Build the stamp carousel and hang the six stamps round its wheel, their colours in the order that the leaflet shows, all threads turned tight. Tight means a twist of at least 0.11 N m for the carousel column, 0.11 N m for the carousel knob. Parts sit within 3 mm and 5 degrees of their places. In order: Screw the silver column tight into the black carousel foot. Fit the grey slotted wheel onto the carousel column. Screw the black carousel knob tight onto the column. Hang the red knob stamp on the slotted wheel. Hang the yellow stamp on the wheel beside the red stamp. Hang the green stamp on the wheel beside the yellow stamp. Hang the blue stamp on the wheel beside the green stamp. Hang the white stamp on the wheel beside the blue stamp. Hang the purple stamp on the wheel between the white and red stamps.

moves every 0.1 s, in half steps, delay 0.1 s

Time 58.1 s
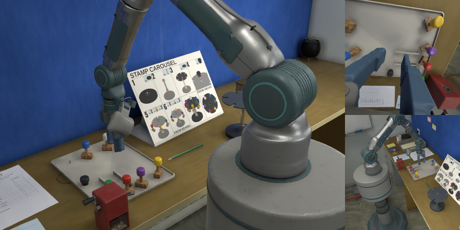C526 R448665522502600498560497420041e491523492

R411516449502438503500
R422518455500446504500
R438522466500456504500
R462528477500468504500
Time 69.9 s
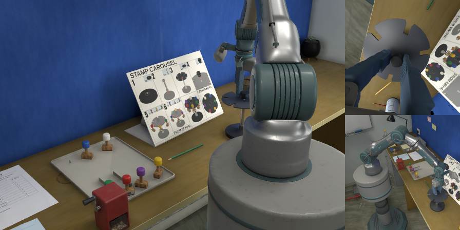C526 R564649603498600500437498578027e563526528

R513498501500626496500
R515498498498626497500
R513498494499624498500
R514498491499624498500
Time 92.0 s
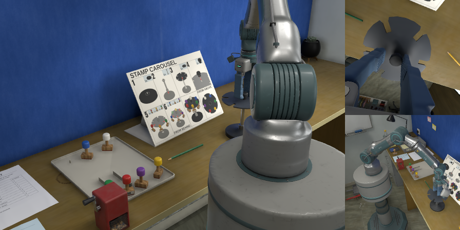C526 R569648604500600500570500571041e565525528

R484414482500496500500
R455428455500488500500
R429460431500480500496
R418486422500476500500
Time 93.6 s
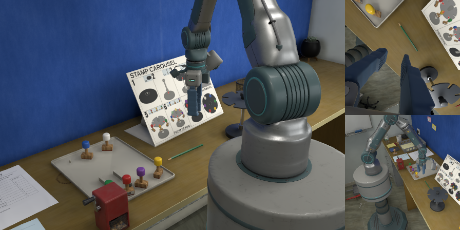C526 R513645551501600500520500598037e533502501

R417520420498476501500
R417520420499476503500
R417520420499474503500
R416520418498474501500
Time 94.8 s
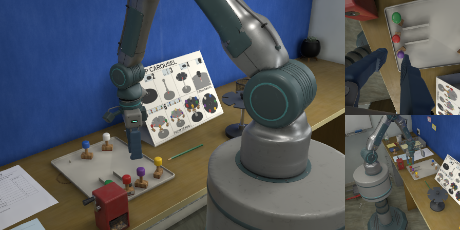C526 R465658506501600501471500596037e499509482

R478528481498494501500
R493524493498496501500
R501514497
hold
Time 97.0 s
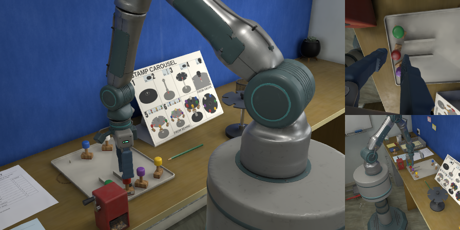C526 R460673503501600500466500594037e489520486

R506524491
R505514492
R502506496
hold
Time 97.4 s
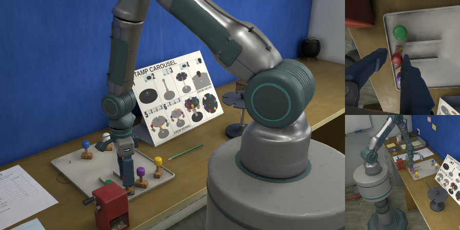C526 R461677502501600500466500594037e487523486

hold
R503498501501500502463
hold
hold
hold
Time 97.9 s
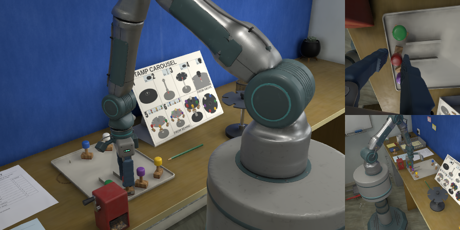C526 R460677502500600500466500594025e487523486

hold
hold
hold
hold
R503466498
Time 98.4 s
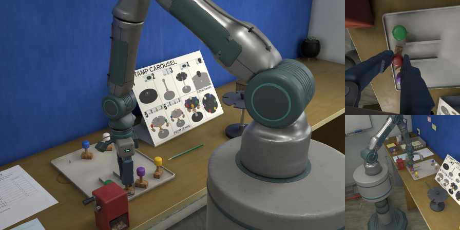C526 R460677502500600500466500594023e487523486

R504434500
R510400505
R525394513
R550404530497502499500
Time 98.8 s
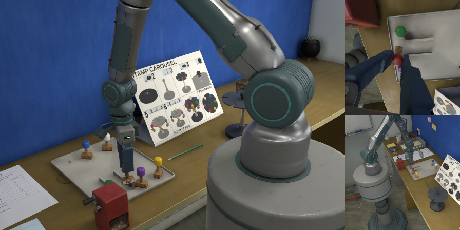C526 R462661503499600501466499594023e497510482

R576428546
R596452558
R603466563502502499500
R606476563502504499500
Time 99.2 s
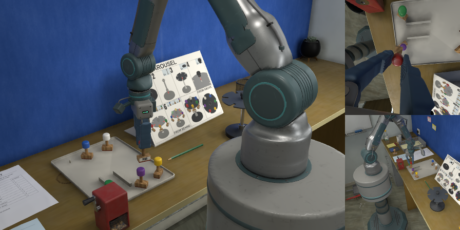C526 R479650514499600499467500595023e512501485

R606482563
R606486563501502497500
R607488565501502497500
R607488565501504497500
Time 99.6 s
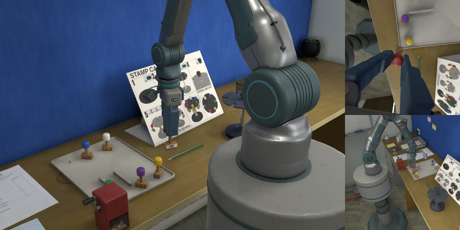C526 R500647527499600499469500595023e526498491

R607488565
R606488563502504499500
R606488563
R606488563
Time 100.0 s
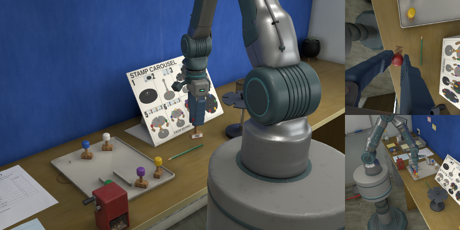C526 R521645540499600499471500596023e538497497

R604488564501502497500
R604490564
R605492566501504497500
R607496565
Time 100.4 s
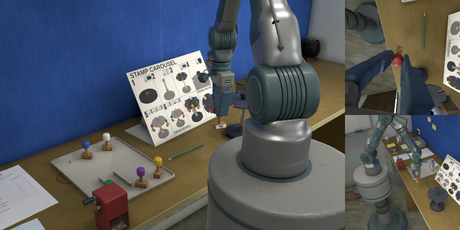C526 R542643553499600499472501596023e550499502

R606498563
R603504563502502499500
R600512562
R590522557502504499500
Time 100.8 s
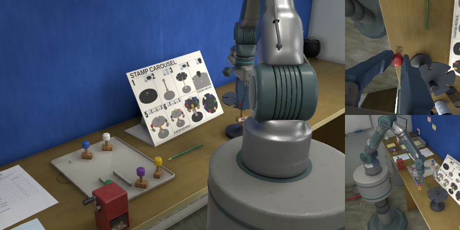C526 R563644565499600499474501597023e561504509

R575526552
R549522547
R526516545
R506508536
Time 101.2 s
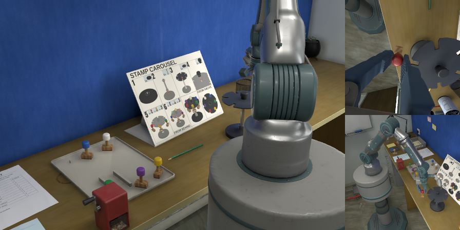C526 R574649576499600499475501597023e567511516

R497504525
R496500512
R498498504502500499500
hold
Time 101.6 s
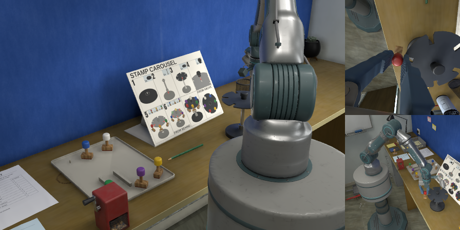C526 R574649579500600500475500597023e567513518

hold
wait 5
R497496495
hold
hold
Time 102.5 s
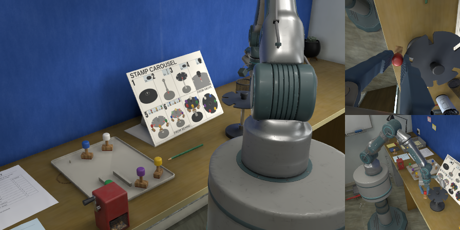C526 R573649579500600500475500597023e567512518

hold
R500498507500502500500
R499500517500504500500
R493502526
R491502527
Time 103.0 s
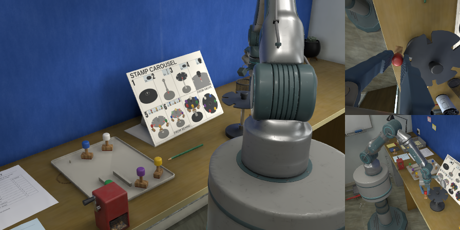C526 R573650582500600500477500597023e567514519

R489500528502500499500
R492500524
R493502516
R495502510
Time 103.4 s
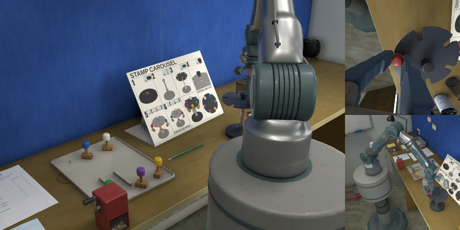C526 R571650587500600500477500597023e566517522

hold
R499500498500500500514
hold
hold
hold
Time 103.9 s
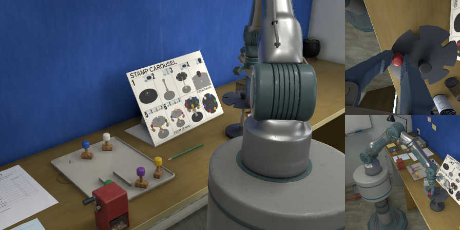C526 R571651588500600500477500597023e565518523

hold
hold
hold
hold
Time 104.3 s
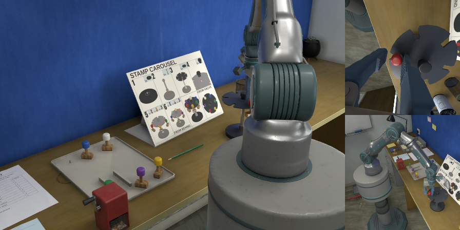C526 R571651588500600500477500597037e565518523

R499486503
R492472505500498500500
R466452502500488500500
R437444490500478500500
R410454481502468499500
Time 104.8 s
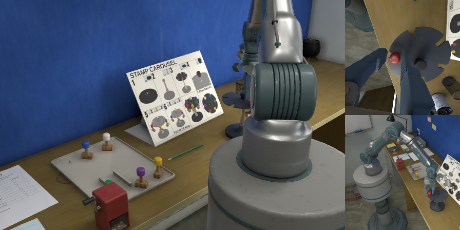C526 R567645589500600500472500596037e562514519

R396474473500462500500
R393492461498458501500
R400502450499456503500
R406510434501456502500
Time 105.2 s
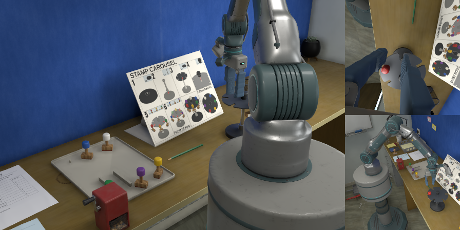C526 R546641584501600500448501585037e551510515

R409512427501458502500
R412516423498458501500
R413520422498458501500
R414524419498458501500
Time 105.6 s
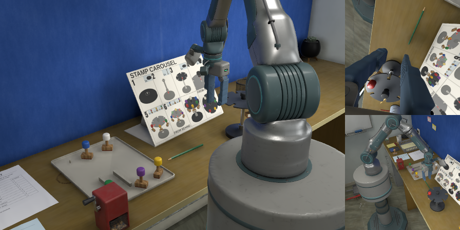C526 R528644570501600500425500566037e541507510

R415524417498458501500
R415524414499458503500
R415524414499458503500
R418524415498458501500
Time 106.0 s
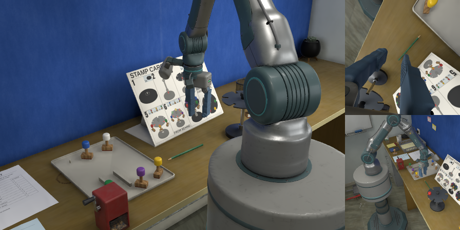C526 R511650554500600500409500541037e530506505

R416524416498458501500
R417524417498458501500
R418524419499460503500
R427522425499464503500
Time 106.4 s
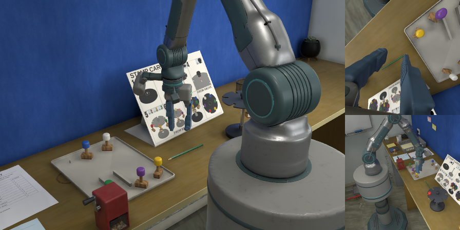C526 R494655537501600500401501512037e518507499

R435522434498468501500
R450524451498474501500
R466528465498480501500
R484528482499490503500
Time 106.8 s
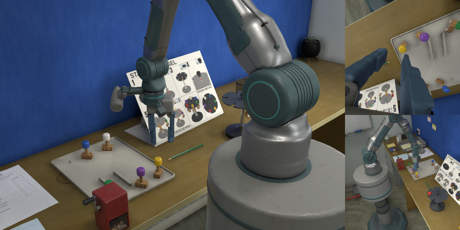C526 R482660525501600500400501491037e509510496

R496522493499496503500
R502512499
R503502501
hold
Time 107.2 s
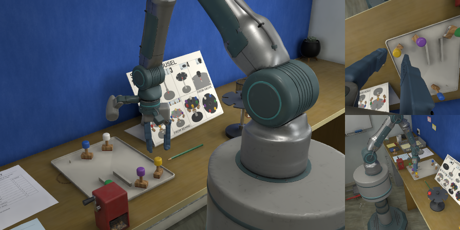C526 R481664524500600500401500488037e507512497

hold
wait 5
R503498501
hold
hold
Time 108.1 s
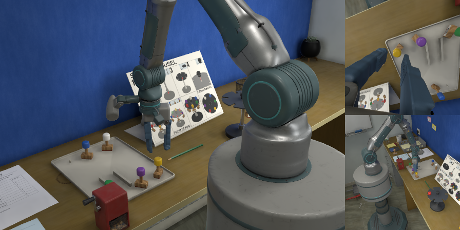C526 R481664524500600500401500488037e507512497

hold
R500518500
R501540502502500499500
R501552502
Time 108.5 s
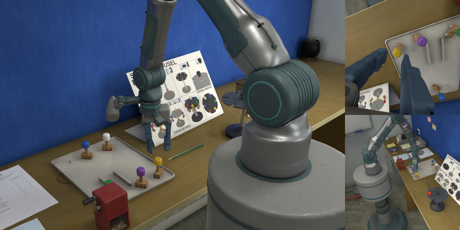C526 R481668524500600500401500488037e505515499

R502546499
R506534499
R511524498
R510514501
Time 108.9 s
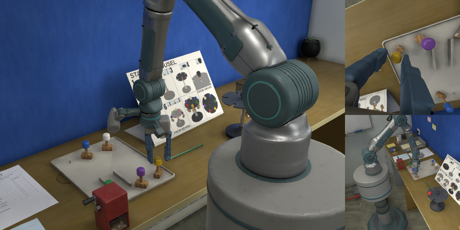C526 R481676525500600500401500488037e502521503

R504508500
R500502500
hold
hold
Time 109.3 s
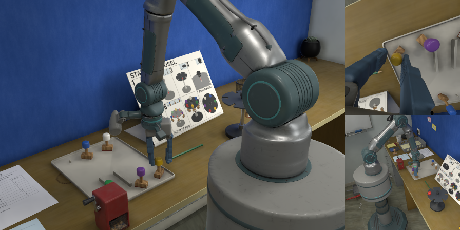C526 R482678525500600500401500488037e502523504

R502498499500500500463
hold
hold
hold
hold
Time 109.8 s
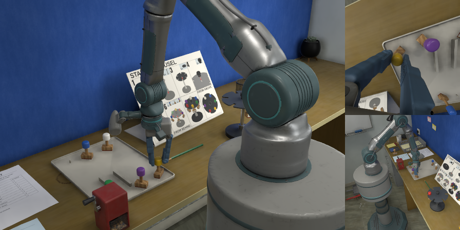C526 R482678525500600500401500488024e502523504

hold
hold
hold
R511470503500506500500
R525446510500516500500
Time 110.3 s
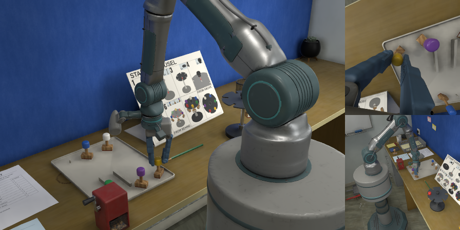C526 R482676525501600500401501489024e502521503

R558442528500540500500
R589460541500562500500
R607472553500576500500
R611476553499578498500
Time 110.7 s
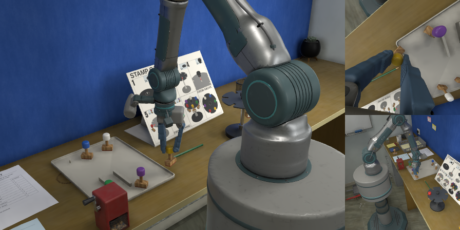C526 R497667532499600500404499526024e516513506

R611476553501580497500
R611478553501580497500
R611478553501580497500
R610478554501578497500
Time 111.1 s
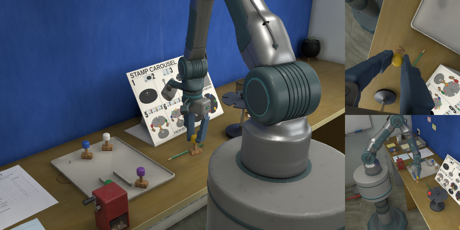C526 R519663543499600499432500573024e533510511

R610476554501578497500
R610476554501580497500
R611478553501580497500
R610478554502580496500
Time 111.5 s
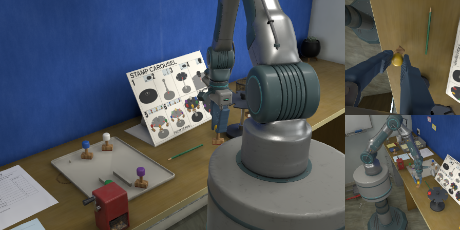C526 R541659554499600499481501598024e548509514

R608478552502580496500
R608478552501580497500
R610478554501578497500
R610478554500578496500
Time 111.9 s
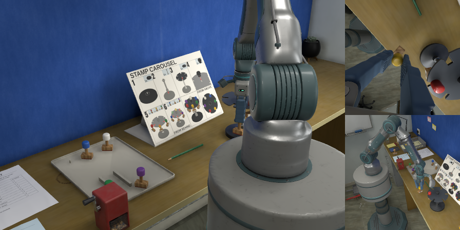C526 R563655565499600500535501594024e562510515

R610478554500580496500
R610478554501580497500
R608478555501578497500
R601480559501576497500
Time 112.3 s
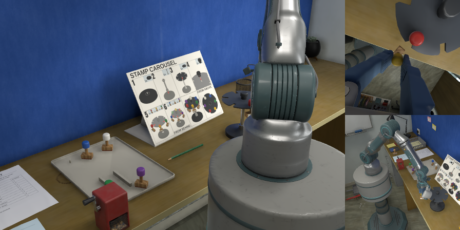C526 R585651576499600499579501561024e574513517

R581484565501568497500
R555488569501558497500
R520494565501538497500
R495500555502522499500
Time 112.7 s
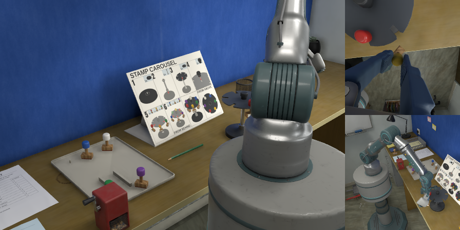C526 R597649590500600499597501524024e580520522

R484502538502510499500
R487500525
R495496510500502500500
R498498501
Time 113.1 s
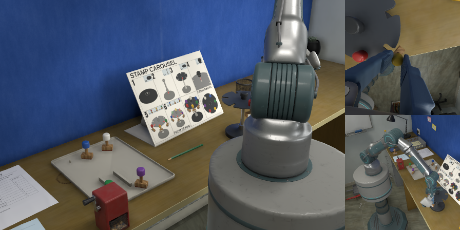C526 R595649596500600500598500520024e578523524

hold
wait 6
R498496497
hold
hold
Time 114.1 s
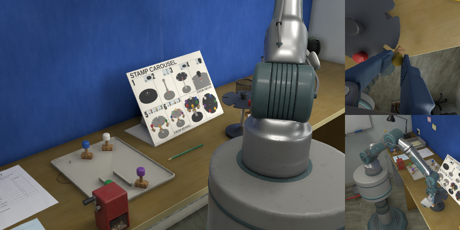C526 R595649596500600499598500519024e578524525

hold
R490498499503498501500
R479500501504496500500
R469500503
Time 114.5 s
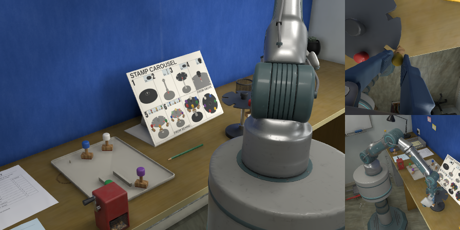C526 R593650596500600500598500521024e577523525

R467500504
R467500504
R473502503
R479502501
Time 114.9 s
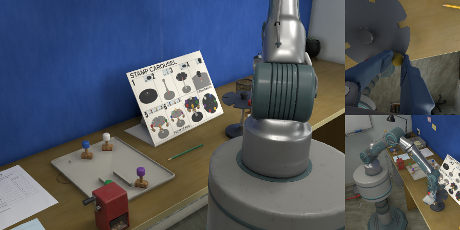C526 R587650597500600501598500521024e574524526

R488500500
R494500499
R499500498500500500513
hold
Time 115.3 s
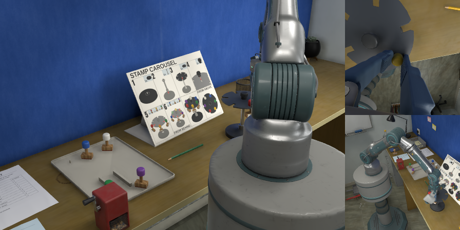C526 R586651598500600501598500521024e573524526

hold
hold
hold
hold
R503486498
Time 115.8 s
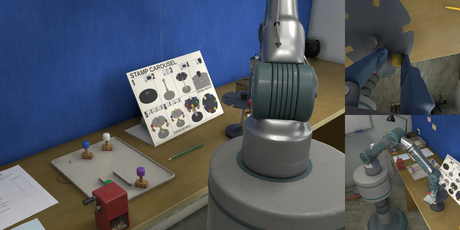C526 R585651598500600501598500521037e573524526

R506468499
R504434495500498500500
R491410489500496500500
R459416469500488500500
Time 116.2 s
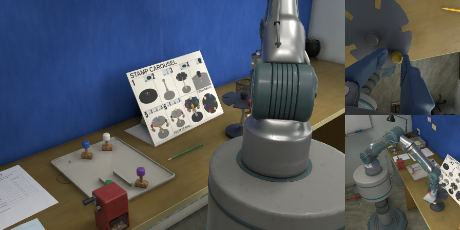C526 R586643598500600501598500522037e573518522

R427446444500480500500
R408480428498474501500
R401498425498472501500
R401512425498472501500
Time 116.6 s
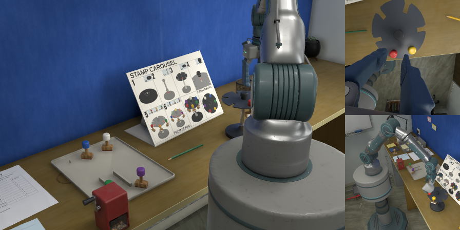C526 R572634587500600501594500535037e564508513

R401516425500472500500
R403518424500472500500
R404516426498472501500
R404518426499472503500
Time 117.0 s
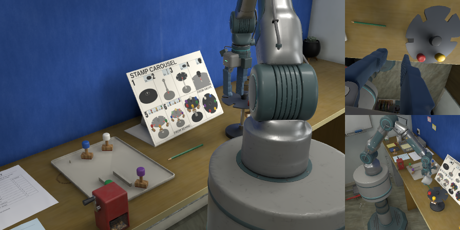C526 R552638573501600501585499553037e554503507

R404518426499472503500
R403518424498472501500
R401516425498472501500
R401518425499474503500
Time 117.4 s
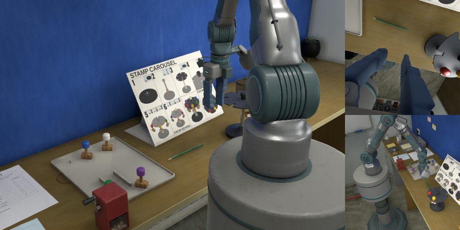C526 R533642559501600501573499568037e544500503

R404518426499474503500
R404518426499472503500
R402518427500472500500
R402518427500472500500
